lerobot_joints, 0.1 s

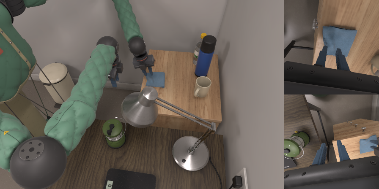R joints 93 26 -100 119 87 -81 93, 599 48 973, 0 -1 -100, 0 100 -1, 30. L joints 80 54 -103 114 60 -68 -19, 724 253 823, 26 1 -97, 97 4 26, 24. Torso joints 702. Camera 863 -567 1736, -13 58 -80, 99 16 -5
{"right_j1.pos": 92.7, "right_j2.pos": 26.0, "right_j3.pos": -100.3, "right_j4.pos": 118.5, "right_j5.pos": 87.1, "right_j6.pos": -81.0, "right_j7.pos": 92.5, "right_grip.pos": 27, "left_j1.pos": 80.0, "left_j2.pos": 53.6, "left_j3.pos": -103.1, "left_j4.pos": 113.9, "left_j5.pos": 60.3, "left_j6.pos": -67.6, "left_j7.pos": -19.3, "left_grip.pos": 22, "t1.pos": 701.9}

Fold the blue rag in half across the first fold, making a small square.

{"right_j1.pos": 92.7, "right_j2.pos": 26.0, "right_j3.pos": -100.3, "right_j4.pos": 118.5, "right_j5.pos": 87.1, "right_j6.pos": -81.0, "right_j7.pos": 92.6, "right_grip.pos": 27, "left_j1.pos": 81.3, "left_j2.pos": 52.1, "left_j3.pos": -102.0, "left_j4.pos": 109.7, "left_j5.pos": 71.4, "left_j6.pos": -70.7, "left_j7.pos": -25.6, "left_grip.pos": 22, "t1.pos": 701.8}
